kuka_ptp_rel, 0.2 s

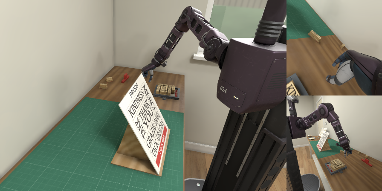R joints 17 114 -90 94 57 24 49, 211 -579 875, 2 3 -100, 98 -22 2, 19, tips 13 17 105, 13 61 106, 5 36 62, -8 34 56, -17 33 50. Torso joints 670. Base. Camera 610 432 1363, -31 -82 -48, -94 32 7

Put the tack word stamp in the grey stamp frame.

PTP_REL {A1 1.39, A2 -2.77, A3 6.21, A4 -1.66, A5 7.59, A6 -11.36, A7 8.27}
GRIP(18.6)
